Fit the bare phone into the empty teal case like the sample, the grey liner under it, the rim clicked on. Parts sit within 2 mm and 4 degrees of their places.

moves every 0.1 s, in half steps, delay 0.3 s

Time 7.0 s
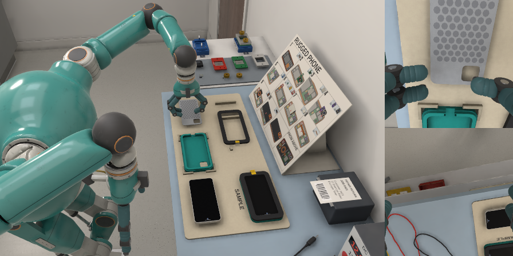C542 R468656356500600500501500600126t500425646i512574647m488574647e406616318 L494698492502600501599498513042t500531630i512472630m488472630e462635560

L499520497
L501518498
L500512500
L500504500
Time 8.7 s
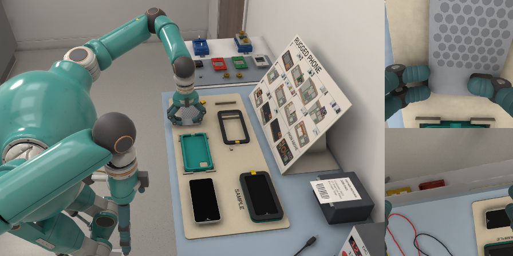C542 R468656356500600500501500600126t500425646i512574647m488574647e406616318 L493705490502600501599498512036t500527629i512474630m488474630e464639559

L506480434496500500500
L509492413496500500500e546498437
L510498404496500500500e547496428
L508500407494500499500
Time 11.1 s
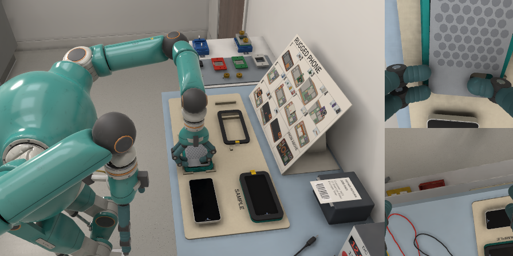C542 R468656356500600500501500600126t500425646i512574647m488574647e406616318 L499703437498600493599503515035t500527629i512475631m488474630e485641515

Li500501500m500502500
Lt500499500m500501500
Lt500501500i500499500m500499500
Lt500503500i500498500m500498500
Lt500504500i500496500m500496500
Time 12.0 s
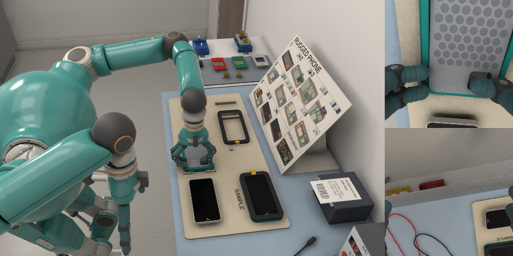C542 R468656356500600500501500600126t500425646i512574647m488574647e406616318 L499704437499600492599503515041t500530629i512472631m488471631e485642516

hold
L499502502499500506500
L500502504498500511500
L501502505
L499502506501500503500
L499500506
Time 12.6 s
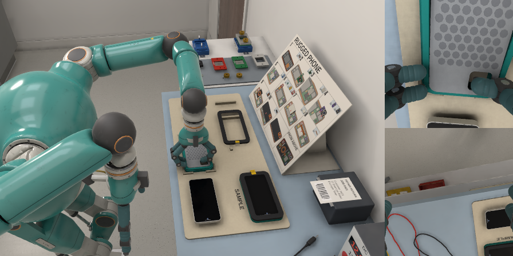C542 R468656356500600500501500600126t500425646i512574647m488574647e406616318 L499704438497600492599504515044t500531629i512470631m488470631e485642516

L499500506
hold
hold
hold
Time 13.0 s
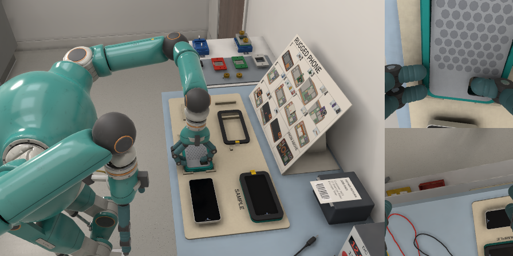C542 R468656356500600500501500600126t500425646i512574647m488574647e406616318 L499704439493599492598508515044t500531629i512470631m488470631e485643517

L500478496
L503456488
L508450463501502498500e499468458
L513458438505502496500e500468426
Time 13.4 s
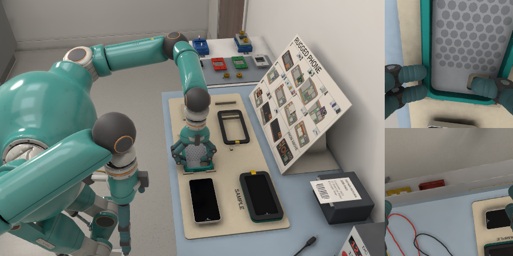C542 R468656356500600500501500600126t500425646i512574647m488574647e406616318 L499704439493599492598508516044t500531629i512470631m488470631e485643517

L517470415507502495500
L518482406507504495500
L517490412506504494500
L515490423504502493500
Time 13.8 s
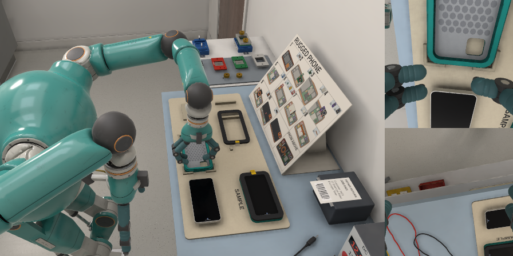C542 R468656356500600500501500600126t500425646i512574647m488574647e406616318 L501694430495600494599506515044t500531629i512470631m488470631e485637508

L512492444503502495500
L508496463502502497500
L506498482
L503500495501500498500
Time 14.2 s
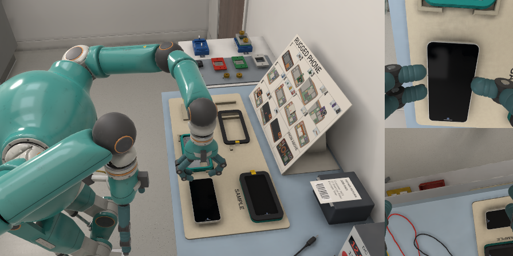C542 R468656356500600500501500600126t500425646i512574647m488574647e406616318 L504691412499600499599502512044t500531629i512470631m488470631e482635486

hold
hold
Lm500499500
Lt500505506i500495506m500494506
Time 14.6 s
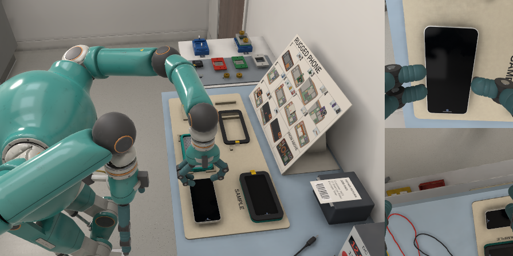C542 R468656356500600500501500600126t500425646i512574647m488574647e406616318 L505691408500600500599500512044t500531629i512470631m488470631e480635479

Lt500517514i500481514m500481514
Lt500530516i500467515m500467515
Lt500536510i500464509m500465509
Lt500526502
Lt500514498i500489499m500489499
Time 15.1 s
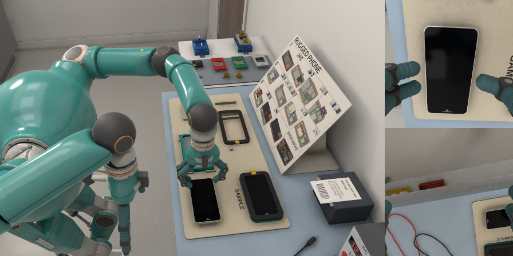C542 R468656356500600500501500600126t500425646i512574647m488574647e406616318 L505691408500600500599500512069t500543640i512457642m488457641e480635479

Lm500497500
hold
L500502500t500495500i500504500m500505500
L500516500t500487500i500512500m500512500
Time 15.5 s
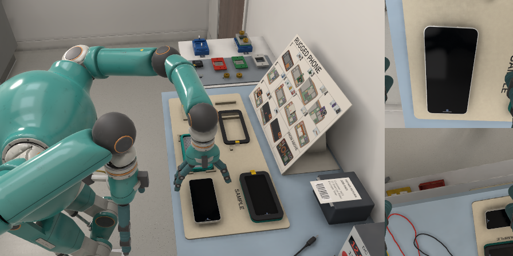C542 R468656356500600500501500600126t500425646i512574647m488574647e406616318 L505691408500600500599500512126t500574646i512426647m488427647e480635479

L500532500t500488500i500512500m500511500
L500538500t500490500i500511500m500511500
L500534500t500493500i500511500m500511500
L501524498t500495500i500504500m500504500
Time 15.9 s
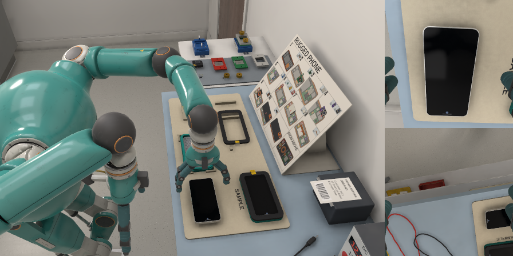C542 R468656356500600500501500600126t500425646i512574647m488574647e406616318 L505693408500600500599500512114t500566646i512435647m488435647e480636479

L500518500t500495500i500504500m500504500
L500516500t500502500i500501500m500501500
L500516500t500498501i500507500m500507500
Lt500497500i500502500m500502500
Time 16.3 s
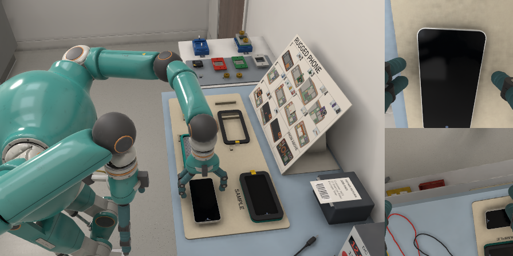C542 R468656356500600500501500600126t500425646i512574647m488574647e406616318 L505700408500600500599500512095t500557646i512445647m488445647e481640479

Li500502500m500501500
Lt500489500i500507500m500506500
Lt500499500i500501500m500501500
L500500500t500500499i500502500m500501500
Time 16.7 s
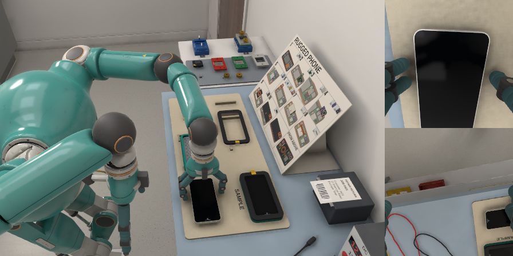C542 R468656356500600500501500600126t500425646i512574647m488574647e406616318 L505702408500600500599500512089t500554646i512449647m488449647e481641479

Lt500499499i500504499m500504499
Li500504500m500504500
Lt500496500i500505500m500504500
Lt500496500i500505500m500505500
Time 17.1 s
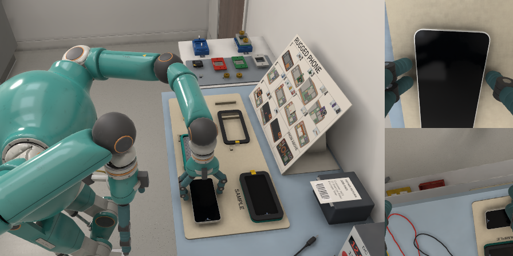C542 R468656356500600500501500600126t500425646i512574647m488574647e406616318 L505702408500600500599500512082t500551646i512452647m488451647e481641479

Li500505500m500505500
Lt500497500i500505500m500505500
Lt500502500i500499500m500505500
Lt500497500i500502500m500502500
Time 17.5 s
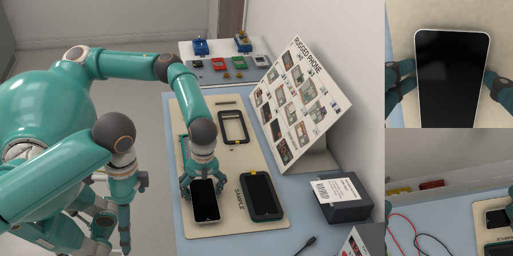C542 R468656356500600500501500600126t500425646i512574647m488574647e406616318 L505702408500600500599500512072t500547645i512458647m488457647e481641479

Lt500489499i500508499m500506499
Lt500481498i500513498m500511498
Lt500481498i500514498m500513498
L500498500t500480498i500516498m500515498
L500492500
L499484502
L498472511
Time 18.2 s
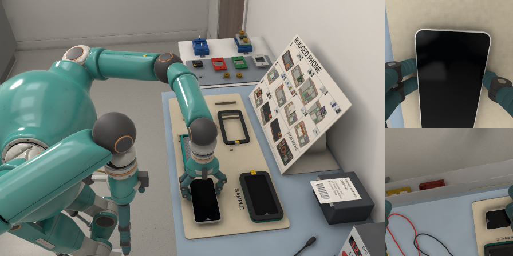C542 R468656356500600500501500600126t500425646i512574647m488574647e406616318 L505702408500600500599500512068t500545645i512460646m488460646e481641479

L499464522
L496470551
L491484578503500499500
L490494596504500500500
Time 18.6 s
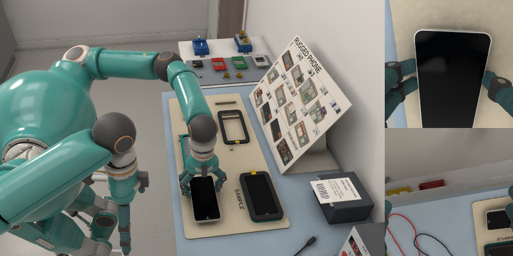C542 R468656356500600500501500600126t500425646i512574647m488574647e406616318 L505699409500600500599500512067t500544645i512460646m488460646e481640480

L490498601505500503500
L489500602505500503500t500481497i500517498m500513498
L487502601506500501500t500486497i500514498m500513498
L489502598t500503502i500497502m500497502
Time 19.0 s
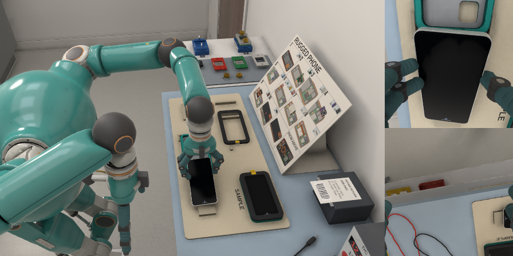C542 R468656356500600500501500600126t500425646i512574647m488574647e406616318 L504695424501600502599499512063t500542645i512460647m488464646e484636496

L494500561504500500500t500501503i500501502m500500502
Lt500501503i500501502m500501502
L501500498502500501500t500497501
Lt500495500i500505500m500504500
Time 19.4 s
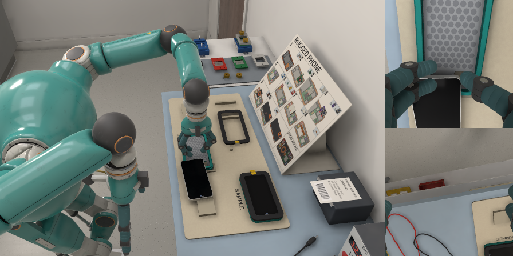C542 R468656356500600500501500600126t500425646i512574647m488574647e406616318 L501695446500600505599499512026t500522643i512479645m488478644e484635517

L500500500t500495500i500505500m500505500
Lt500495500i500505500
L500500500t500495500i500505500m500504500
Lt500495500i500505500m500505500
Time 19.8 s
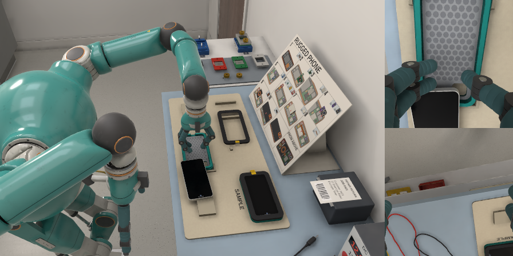C542 R468656356500600500501500600126t500425646i512574647m488574647e406616318 L501695449500600506599500512025t500522646i512480647m488479646e483635518

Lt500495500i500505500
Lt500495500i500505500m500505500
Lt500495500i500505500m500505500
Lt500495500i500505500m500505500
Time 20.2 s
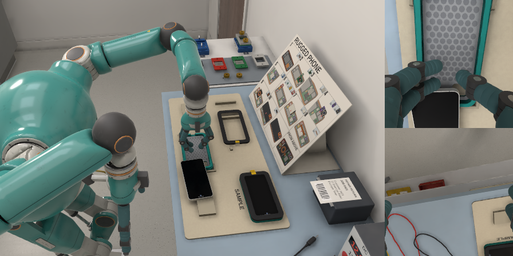C542 R468656356500600500501500600126t500425646i512574647m488574647e406616318 L501695449500600506599500512013t500516646i512486647m488484646e483635518

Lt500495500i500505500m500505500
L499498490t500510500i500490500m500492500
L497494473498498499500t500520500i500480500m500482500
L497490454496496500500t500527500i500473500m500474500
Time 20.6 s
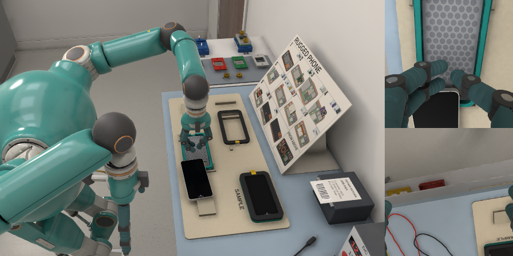C542 R468656356500600500501500600126t500425646i512574647m488574647e406616318 L501695449500600506599500512002t500509646i512491647m488490647e483635518

L496486440494494499500t500527500i500472500m500472500
L494484434494494499500t500527500i500472500m500472500
L493484436496494500500
L495488449496494500500t500510499i500489499
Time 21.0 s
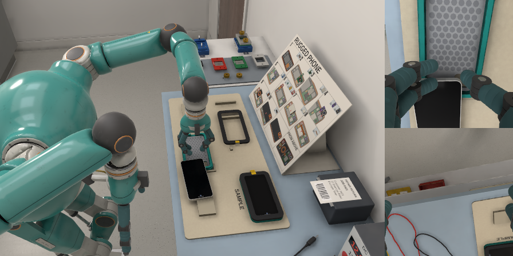C542 R468656356500600500501500600126t500425646i512574647m488574647e406616318 L501694443500600505599500513033t500526646i512476647m488476647e484634514

L496492463
L499496478
L499498490
hold
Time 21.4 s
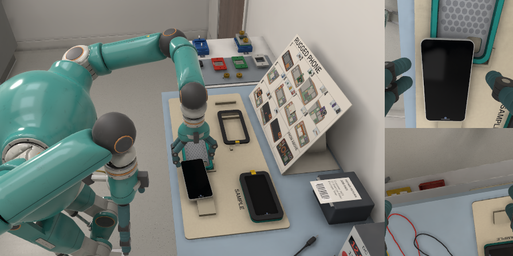C542 R468656356500600500501500600126t500425646i512574647m488574647e406616318 L500691430500600501598500518085t500552646i512449647m488449647e484633503

hold
hold
L502518501
L502534501
L500538500
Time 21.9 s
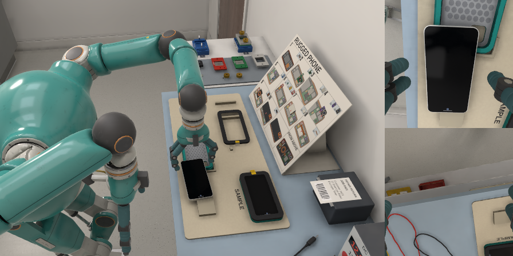C542 R468656356500600500501500600126t500425646i512574647m488574647e406616318 L499690427500600500598500518088t500553645i512448647m488448647e484633501

L500532500
L500526500
L500518500
L500514500
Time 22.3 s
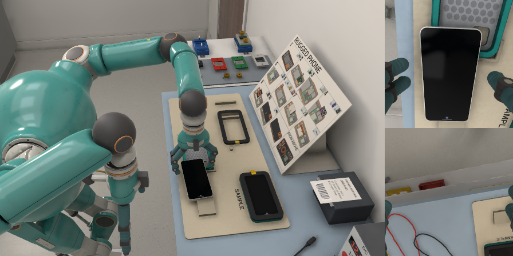C542 R468656356500600500501500600126t500425646i512574647m488574647e406616318 L500695427500600500598500518088t500553645i512448646m488448647e485636501

L500514500
L500510500
hold
hold
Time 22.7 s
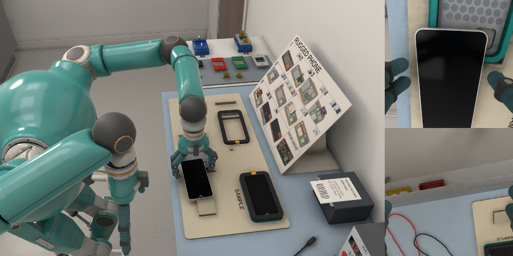C542 R468656356500600500501500600126t500425646i512574647m488574647e406616318 L500700427500600500598500518088t500553645i512448646m488448647e485638501

hold
Lt500492500i500505500m500504500
hold
Lt500495500i500505500m500505500
Li500505500m500505500
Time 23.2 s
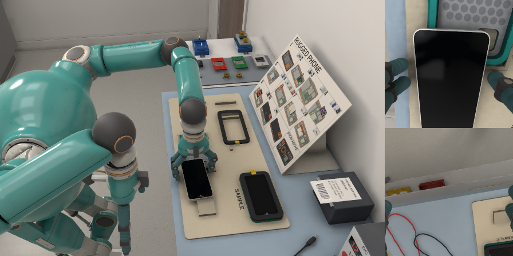C542 R468656356500600500501500600126t500425646i512574647m488574647e406616318 L500701427500600500598500518087t500553645i512448646m488448647e485639501

Li500505500m500505500
Li500505500m500505500
Lt500498500i500505500m500505500
Lt500497500i500505500m500505500
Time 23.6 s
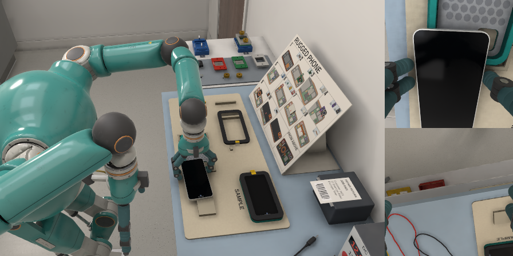C542 R468656356500600500501500600126t500425646i512574647m488574647e406616318 L500701427500600500598500518075t500546645i512454646m488454647e485639501

Lt500500501i500500501m500505500
Lt500496500i500503500m500502500
Lt500488499i500508499m500507499
Lt500481497i500514498m500512498
L500496500t500481497i500514498m500513498
L499490502t500480497i500516498m500515498
L499478509
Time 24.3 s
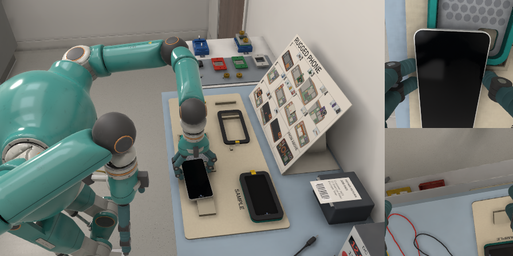C542 R468656356500600500501500600126t500425646i512574647m488574647e406616318 L500701427500600500598500518068t500545645i512459647m488459647e485639501

L501468519
L499470541
L499482573502504501500
L500492595504506500500
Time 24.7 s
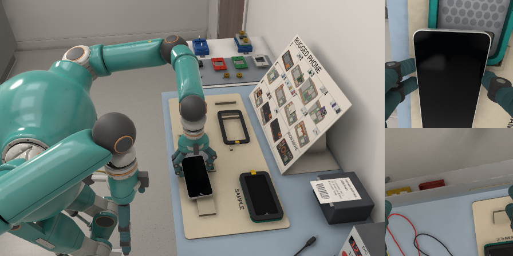C542 R468656356500600500501500600126t500425646i512574647m488574647e406616318 L500698429500600501598500518067t500544645i512459646m488459647e485638502

L499498604506506501500
L499500601506506501500e482494587
L498500591506506501500e480492574
L499502573e481496561
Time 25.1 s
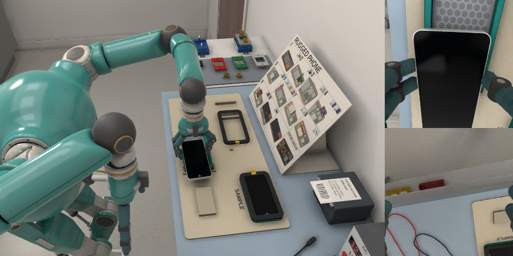C542 R468656356500600500501500600126t500425646i512574647m488574647e406616318 L500695445500600502599499515067t500544645i512459646m488459647e484635515

L500506556502502501500e484502546
L501506533e489502531
L500500512
L499498502
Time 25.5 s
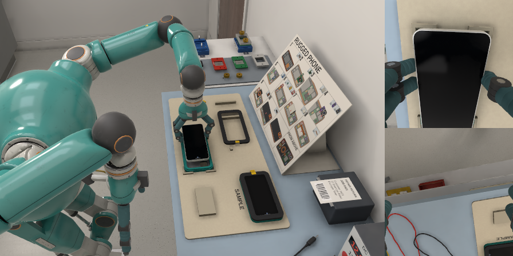C542 R468656356500600500501500600126t500425646i512574647m488574647e406616318 L499695463500600505599500512067t500544645i512459646m488459647e480634531

hold
hold
L502502480
L503506463
L503508463
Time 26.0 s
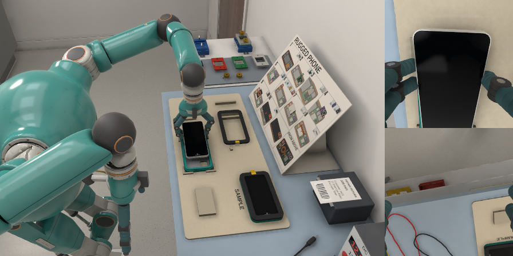C542 R468656356500600500501500600126t500425646i512574647m488574647e406616318 L499696466499600506599500511067t500544645i512459646m488459647e478635535

L502510476
L501510487500500500500
L501510491
L500506496
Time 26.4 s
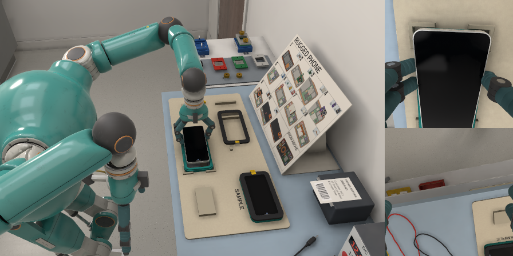C542 R468656356500600500501500600126t500425646i512574647m488574647e406616318 L500697460499600506599500511067t500544645i512459646m488459647e481635530

hold
hold
L500500500t500483498i500514498m500514498
Lt500488501i500509501m500508501
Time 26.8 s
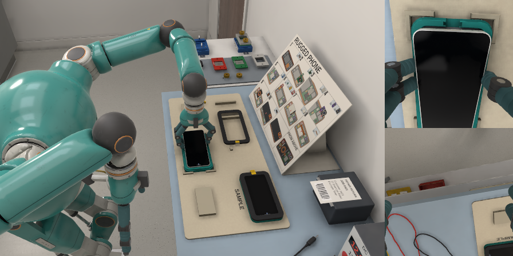C542 R468656356500600500501500600126t500425646i512574647m488574647e406616318 L500699458499600506599500511067t500544645i512459646m488459647e482637528

Lt500503504i500493503m500493503
Lt500521503i500481503m500481503
Lt500530499i500470499m500469499
Lt500522497i500475497m500475497
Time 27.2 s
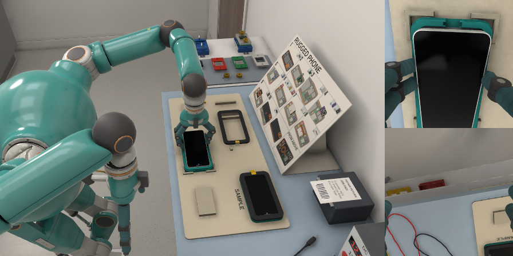C542 R468656356500600500501500600126t500425646i512574647m488574647e406616318 L500699458499600506599500511068t500544645i512459647m488459647e482637528

Lt500511497
Lt500505498
Lt500503499
Lt500503499
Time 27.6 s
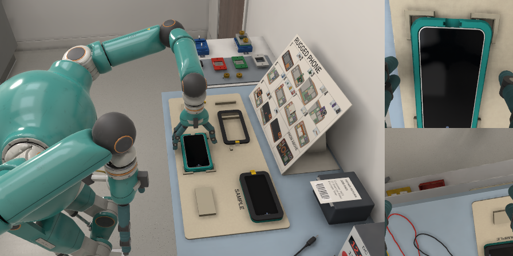C542 R468656356500600500501500600126t500425646i512574647m488574647e406616318 L500699458499600506599500511122t500570647i512431648m488431648e482637528

L501498503t500496500i500504500m500504500
L502484513500506500500t500487500i500512500m500511500
L504472528500516500500i500512500m500511500
L507476543500544500500t500490499i500511499m500510499
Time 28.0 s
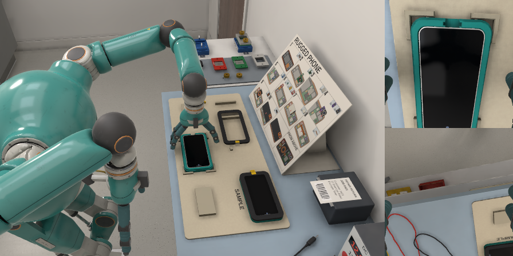C542 R468656356500600500501500600126t500425646i512574647m488574647e406616318 L500699458499600506599500511126t500575645i512427647m488427647e482637528

L507488555502574501500t500493500i500511500m500510500
L509498563502588501500t500495500i500511500m500511500
L509500568500592500500t500495500i500512500m500511500
L509500572501592498500t500494500i500511497m500511499e465500563
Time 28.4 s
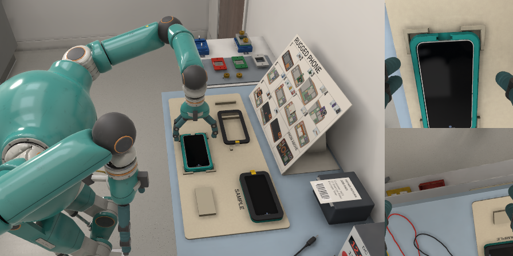C542 R468656356500600500501500600126t500425646i512574647m488574647e406616318 L501695464500600506600500495105t500562646i512440647m488439647e480635533

L509500572503592499500t500492500i500512492m500511494
L509500568502592501500t500491500i500513485m500512488
L511500569502592501500t500491497i500511487m500512485
L510500571501592503500t500491494i500510492m500511490
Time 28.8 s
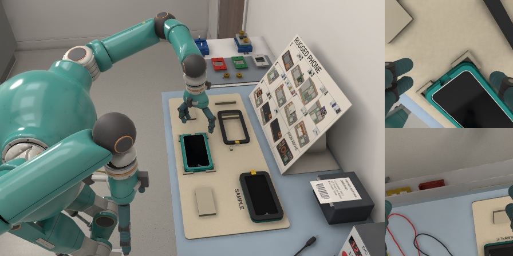C542 R468656356500600500501500600126t500425646i512574647m488574647e406616318 L503695478504600504575500434084t500555646i512455646m488453647e474637546

L510500571502594504500t500491490i500510497m500511495
L511500569502594504500t500488487i500506500m500509499
L511500569504594505500t500489490i500505500e464496534
L509500568504592505500t500492494
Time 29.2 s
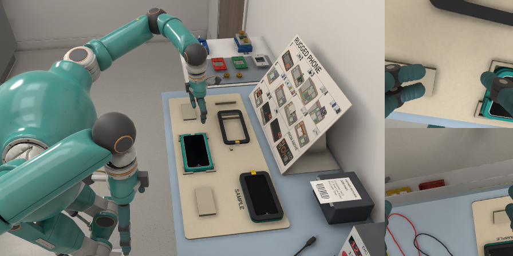C542 R468656356500600500501500600126t500425646i512574647m488574647e406616318 L505695493505600501517500401056t500543643i512470631m488469632e465638558

L510500566502590504500t500495498
L509504561502582504500t500495500
L506510550502570504500t500495500
L507520536501542503500
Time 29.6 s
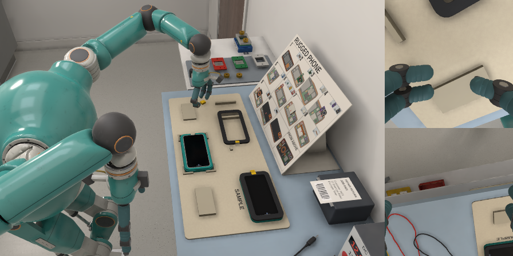C542 R468656356500600500501500600126t500425646i512574647m488574647e406616318 L507695508502600500450501413035t500529630i512477631m488478631e458639566

L505526526
L502518513
L500506504
hold
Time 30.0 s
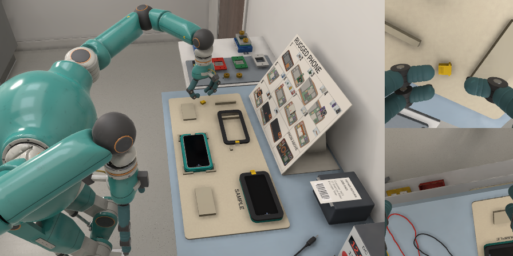C542 R468656356500600500501500600126t500425646i512574647m488574647e406616318 L509697519500600500415500447029t500524629i512478631m488478631e453640570

hold
L501514498500496500500
L501526498500492500500
L501526498
